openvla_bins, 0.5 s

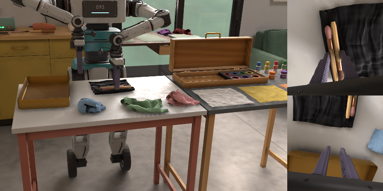R -341 -132 1775, 2 98 19, 29 18 -94, 27. L -151 -51 1812, -3 94 34, -34 -33 88, 30. Base. Camera 618, 3 -94 -35

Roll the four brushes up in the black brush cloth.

128 128 128 128 128 128 54 128 128 128 128 128 128 90 128 128 128
